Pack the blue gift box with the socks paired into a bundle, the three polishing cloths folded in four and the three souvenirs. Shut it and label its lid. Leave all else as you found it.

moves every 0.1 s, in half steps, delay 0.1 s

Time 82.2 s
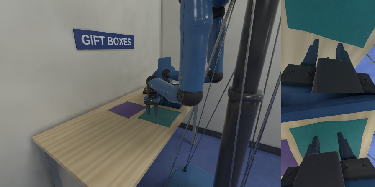C519 R549605495500600500586500449046e621545461 L518608449499600502588501452044e550546374

R500540506500506500500 L510526510497514497500
R500522503 L503514506
R500506500 L501504501500502500500
hold
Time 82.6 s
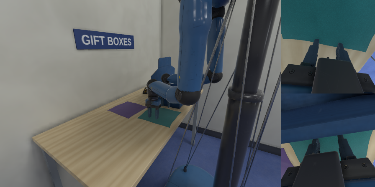C519 R549612496500600500584500446046e620545462 L520613451501600500584500446044e549546377

hold
hold
R500500500 L500500500
R500504500 L500504500
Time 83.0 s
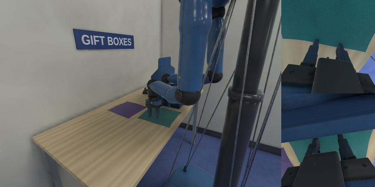C519 R549612496500600500584500446046e621545462 L520612451500600500584500445044e549546377

R500512500 L500512500
R500518500 L500518500
R500520500 L499522501
R501520499 L499520501
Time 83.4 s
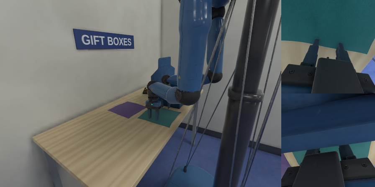C519 R549616496500600500584500446046e620545462 L520616451500600500584500445044e549546377

R500518500 L501518501
R500514500 L501514501
R500510500 L500510500
R501506499 L500506500
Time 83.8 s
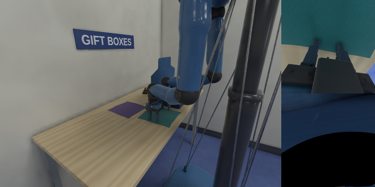C519 R549619496500600500584500446046e620545462 L520619451500600500584500445044e549546378

R500504500 L500504500
R500506500500502500497
R500504500500502500508
hold
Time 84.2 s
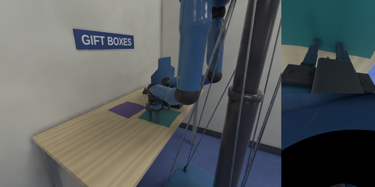C519 R549619496500600500584500445046e620545462 L520619451500600500584500445044e549546378

R501504501500500500490 L500504500500500500490
hold
hold
hold
